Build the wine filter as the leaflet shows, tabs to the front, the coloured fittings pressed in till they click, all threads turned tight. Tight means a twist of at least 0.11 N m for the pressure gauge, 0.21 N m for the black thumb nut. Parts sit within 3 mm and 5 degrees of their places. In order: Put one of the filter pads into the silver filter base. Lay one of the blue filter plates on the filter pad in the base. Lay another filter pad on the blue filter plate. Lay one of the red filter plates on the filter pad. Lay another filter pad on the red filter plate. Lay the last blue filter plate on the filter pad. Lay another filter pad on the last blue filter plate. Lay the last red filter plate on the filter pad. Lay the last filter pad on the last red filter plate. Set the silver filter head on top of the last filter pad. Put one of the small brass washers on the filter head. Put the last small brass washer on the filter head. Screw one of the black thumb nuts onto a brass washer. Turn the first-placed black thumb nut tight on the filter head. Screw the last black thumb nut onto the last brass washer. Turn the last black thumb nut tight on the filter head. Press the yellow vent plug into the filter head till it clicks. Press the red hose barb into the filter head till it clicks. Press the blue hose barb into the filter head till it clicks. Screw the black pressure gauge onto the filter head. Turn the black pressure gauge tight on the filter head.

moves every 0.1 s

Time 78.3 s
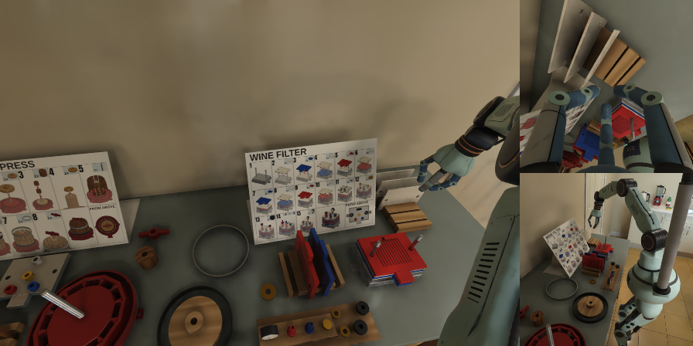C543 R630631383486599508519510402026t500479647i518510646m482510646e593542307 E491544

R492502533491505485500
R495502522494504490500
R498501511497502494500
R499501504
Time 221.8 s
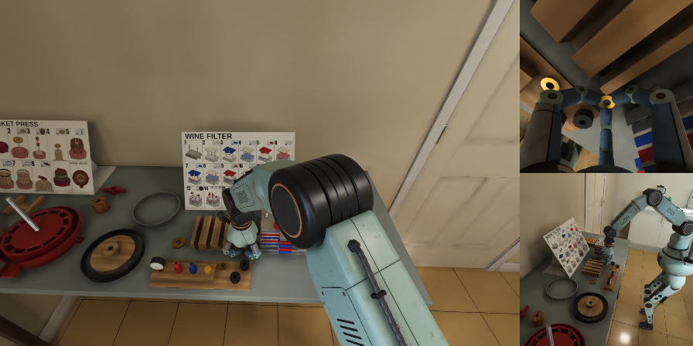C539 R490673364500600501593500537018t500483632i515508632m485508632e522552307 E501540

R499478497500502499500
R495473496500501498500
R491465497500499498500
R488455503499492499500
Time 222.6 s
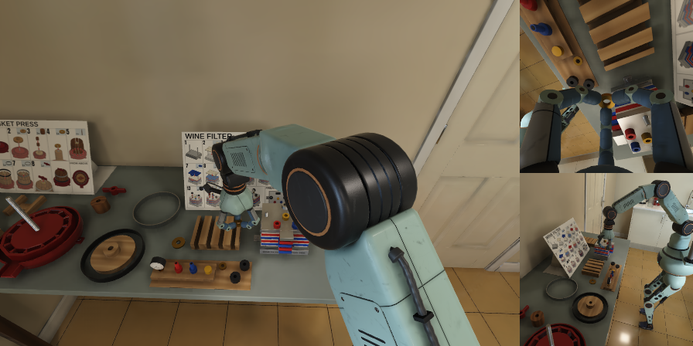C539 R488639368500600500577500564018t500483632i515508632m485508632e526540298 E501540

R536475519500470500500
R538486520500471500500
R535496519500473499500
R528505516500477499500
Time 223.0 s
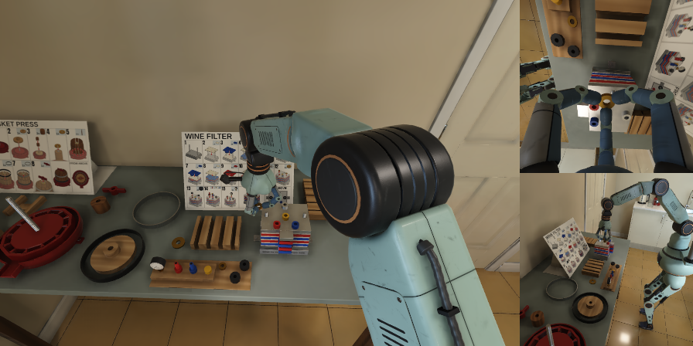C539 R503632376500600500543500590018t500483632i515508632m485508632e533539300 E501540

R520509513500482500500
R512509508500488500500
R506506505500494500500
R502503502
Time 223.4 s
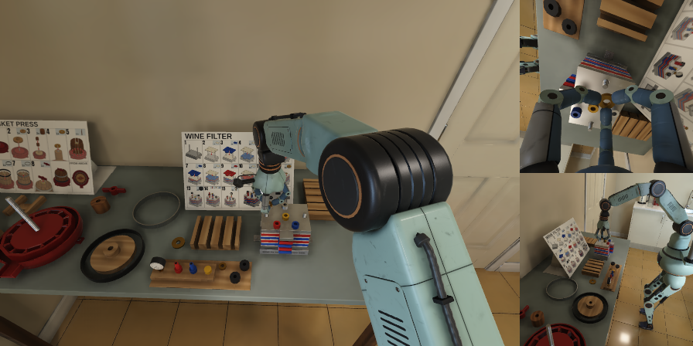C539 R510635380500600500525500597018t500483632i515508632m485508632e535541303 E501540

hold
hold
hold
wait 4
R499502499
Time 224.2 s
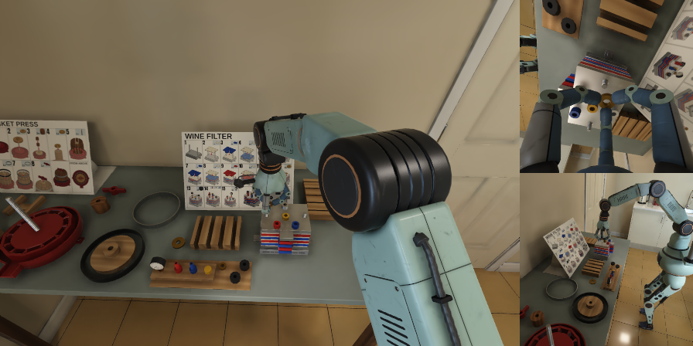C539 R510636381500600500525500597018t500483632i515508632m485508632e536541303 E501540

R498504499
R498505499
R498505498500499500500
R498505498
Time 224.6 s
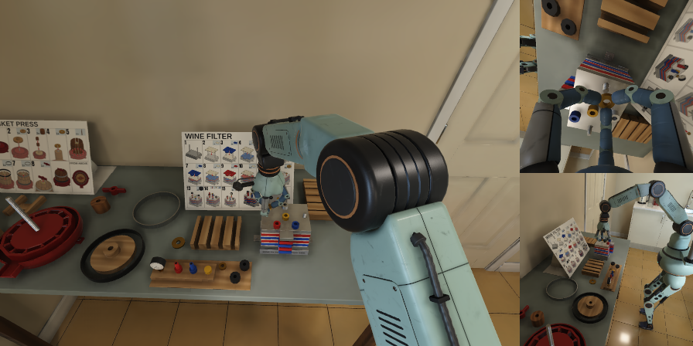C539 R509638380500600500524500597018t500483632i515508632m485508632e535542304 E501540

R498505498
R498505499
R498505499
R499505499
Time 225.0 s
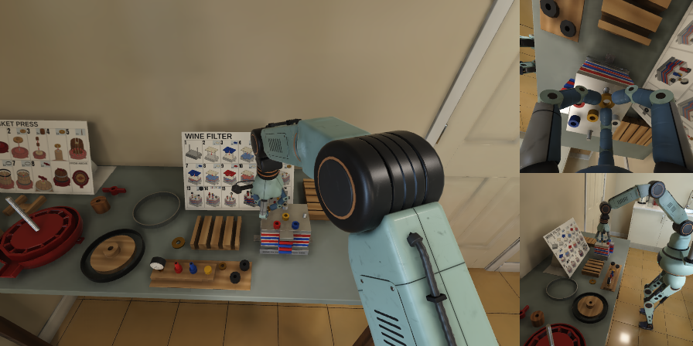C539 R508640379500600500524500597018t500483632i515508632m485508632e534542304 E501540

R499505499
R500505500
R500506500
R500506500
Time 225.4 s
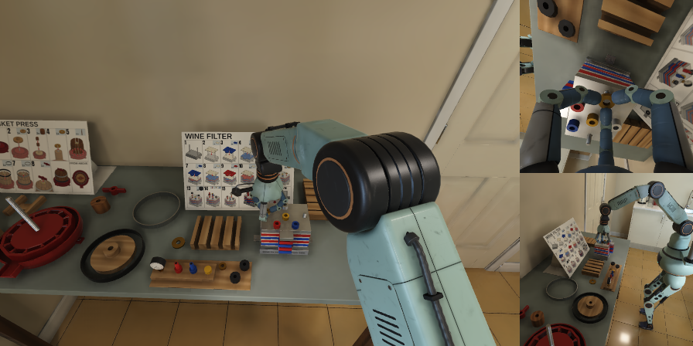C539 R508643379500600500524500597018t500483632i515508632m485508632e534543304 E501540

R500506500
R500505500t500507496i487493491m513494491
R500505500
R500505500
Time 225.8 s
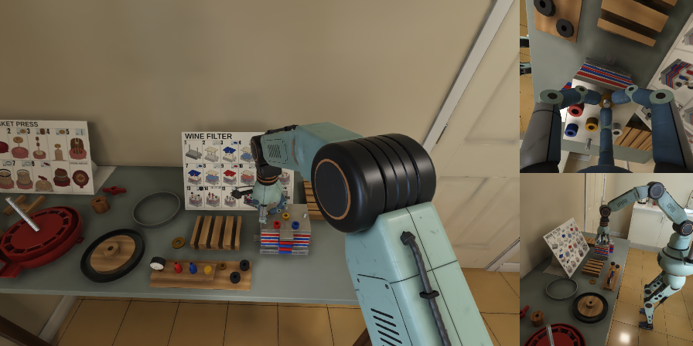C539 R508645379500600500524500597018t500483632i515508632m485508632e534544305 E501540

R500506500
R500504500
R500502500
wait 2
Ri488494491m512495492
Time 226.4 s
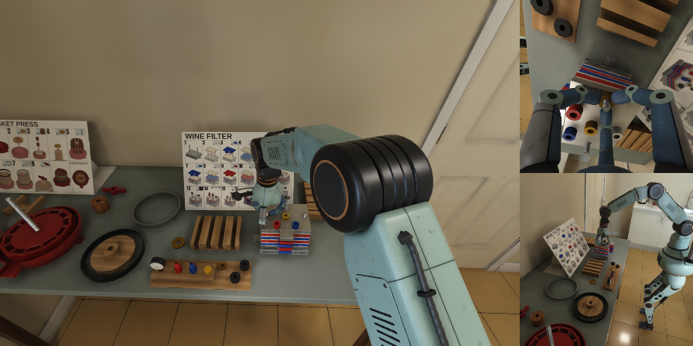C539 R508646379500600500524500597018t500483632i515508632m485508632e534544306 E501540

Rt500503499i494497497m506497497
Rt500499500i501500500m499500500
Rt500497500i502501500m498501500
Rt500495500i504502500m496502500
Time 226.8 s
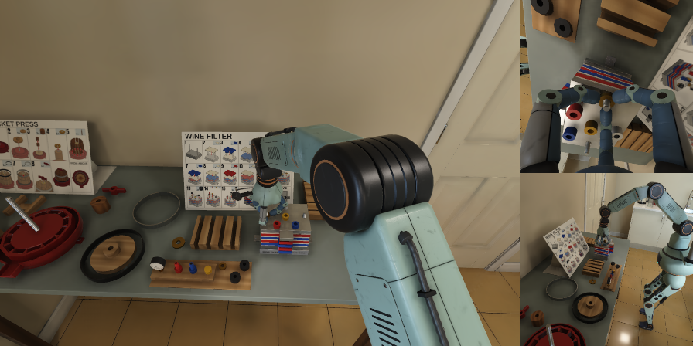C539 R508646379500600500524500597021t500481632i517509632m484509632e534544306 E501540

Rt500494500i505503500m495503500
Rt500496500i504503500
Ri502502500
hold
hold
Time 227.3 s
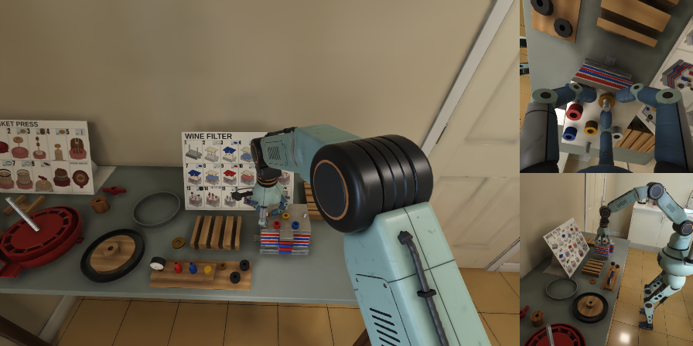C539 R508646379500600500524500597031t500476632i521512632m479511632e534544306 E501540

R500497500
R500492500
R500485499
R498481498500500499500
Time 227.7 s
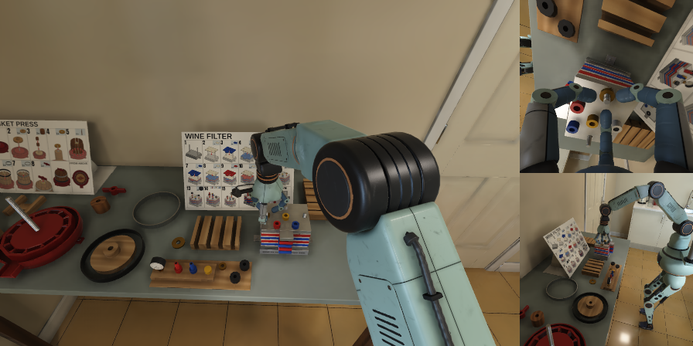C539 R508642379500600500524500597031t500476632i521512632m479511632e534543304 E501540

R493481494500500498500
R486484490501499497500
R475488482501497497500
R465495475501496496500
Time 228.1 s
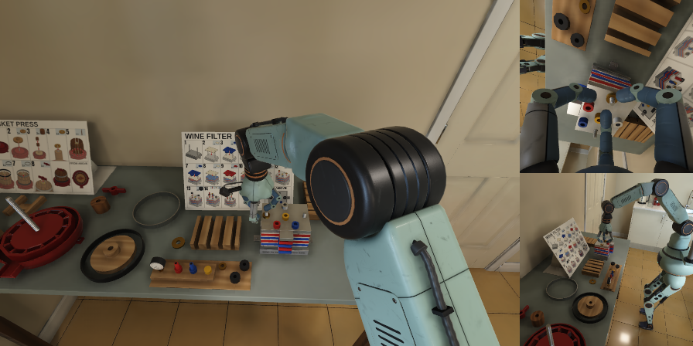C539 R500636373504600501521498598031t500476632i521512632m479511632e531539300 E501540

R457509472501495497500
R455524471500495499500
R459537472499495501500
R466544474498495503500
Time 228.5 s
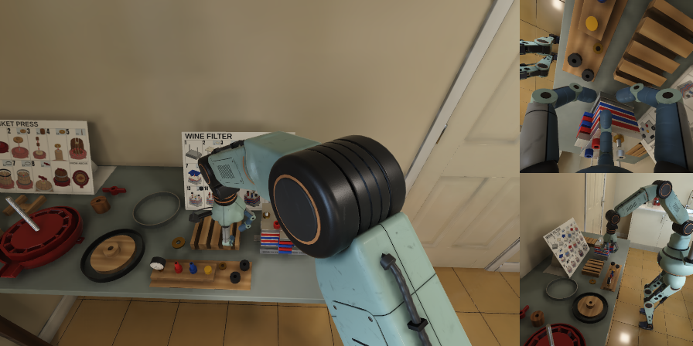C539 R482647361505600502513498599031t500476632i521512632m479511632e521540297 E501540

R475543479498495504500
R481538482499496504500
R487528487
R491519491499498502500
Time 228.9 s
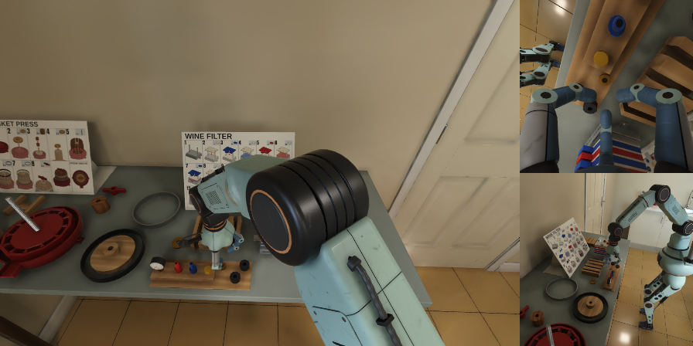C539 R474662353501600500509500600031t500476632i521512632m479511632e515546298 E501540

R495510495
hold
hold
hold
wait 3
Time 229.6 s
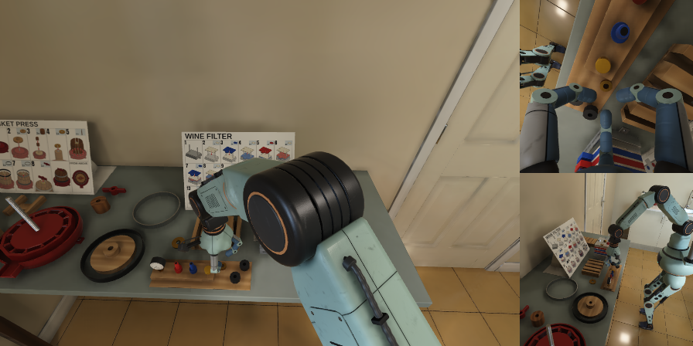C539 R473664353500600500508500600031t500476632i521512632m479511632e514547299 E501540

R500504500
R501508500
R501513501
R501515501
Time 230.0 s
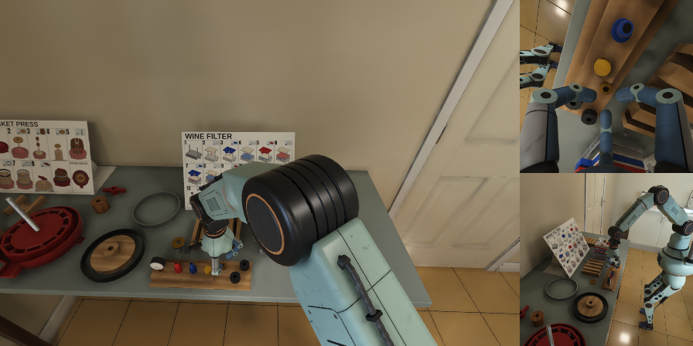C539 R473668353500600500508500600031t500476632i521512632m479511632e514549300 E501540

R501515500501500501500
R501512500
R500510500
R500509500
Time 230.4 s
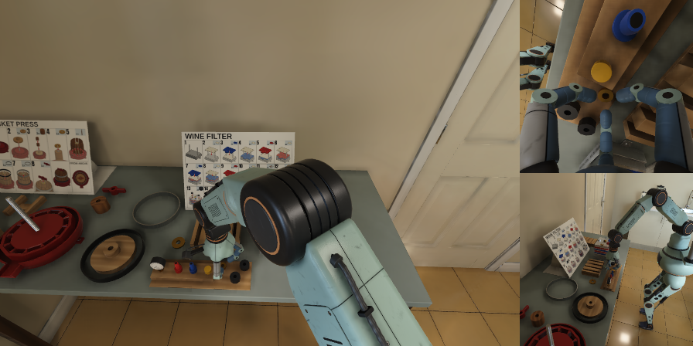C539 R474673353500600500508500600031t500476632i521512632m479511632e513551301 E501540

R500506500
R500502500
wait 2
R500500500
R500502500
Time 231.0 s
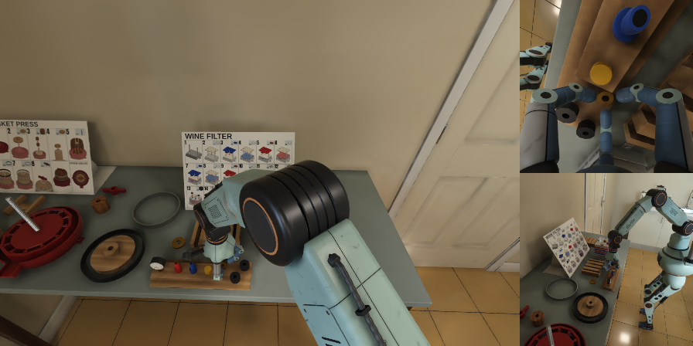C539 R474674353500600500508500600031t500476632i521512632m479511632e513552302 E501540

R500504500
R500504500
R500504500
R500505500
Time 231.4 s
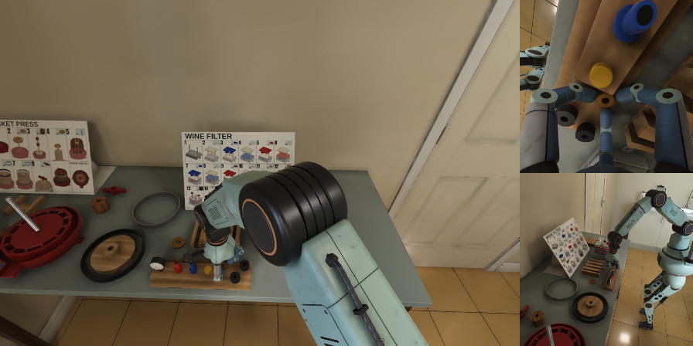C539 R474676353500600500508500600031t500476632i521512632m479511632e512553302 E501540

R500505500
R500500500t500500501i500500501m500501501
hold
hold
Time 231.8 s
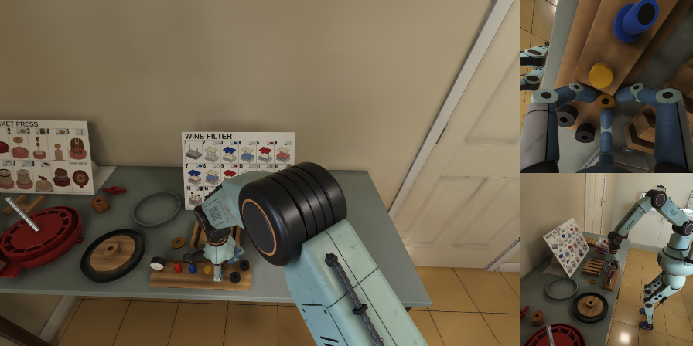C539 R474676353500600500508500600031t500476633i521512633m479512633e512553302 E501540

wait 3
Rt500505500i496497500m504498500
hold
R500501500499500499500i496498500m504498500
Rt500503500i496498500m504497500
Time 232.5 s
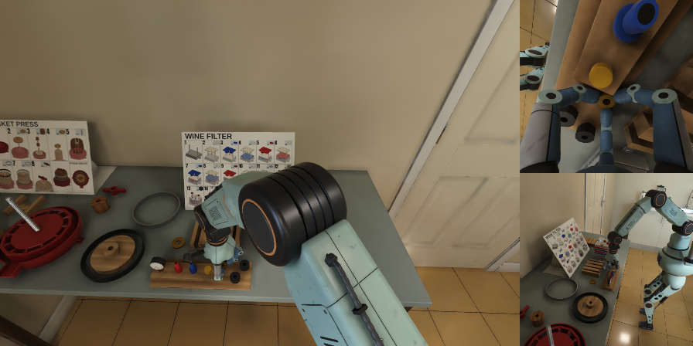C539 R474676353500600500508500600023t500481633i517509632m483510633e512554302 E501540

R499501500500500500500t500503500i496498500m504497500
Rt500503500i496498500m504497500
Rt500501499i497498498m504498498
Rt500505496i492495494m508496494
